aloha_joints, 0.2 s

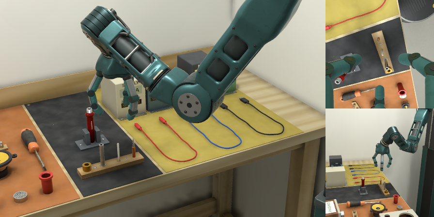R joints -17 26 100 -44 -113 -118, 502 59 162, 0 0 -100, -40 92 0, 74, tips 0 -44 153, 40 23 153, -40 23 153. Torso joints 779. Base. Camera -419 827 749, 63 -63 -44, -71 -70 -2
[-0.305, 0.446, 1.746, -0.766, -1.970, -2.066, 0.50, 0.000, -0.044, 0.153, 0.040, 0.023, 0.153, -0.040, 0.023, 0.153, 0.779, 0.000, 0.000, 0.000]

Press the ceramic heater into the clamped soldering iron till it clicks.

[-0.323, 0.428, 1.657, -0.765, -1.952, -1.921, 0.35, 0.000, -0.032, 0.153, 0.029, 0.017, 0.153, -0.029, 0.017, 0.153, 0.779, 0.000, 0.000, 0.000]
